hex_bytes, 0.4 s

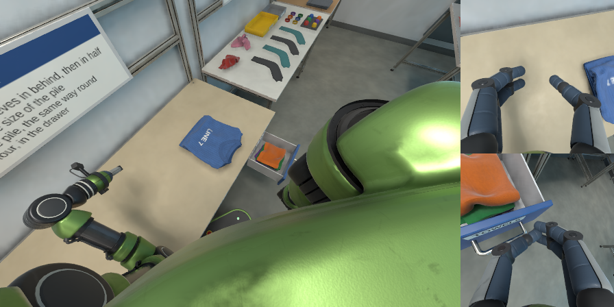R 475 879 421, -5 69 73, 72 -48 50, 0, tips 0 -1 142, 12 4 145, -12 4 145. L -481 586 203, -34 79 51, 79 -6 62, 39, tips 0 29 146, 12 -27 146, -12 -27 147. Base. Head -26 63. Camera 1694, 0 89 45, 100 0 0

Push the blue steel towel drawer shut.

7166AD82486B9A5568FFF8007DE807800817806800817806800800800800800800B0A800800800800800800800800800800800800800800
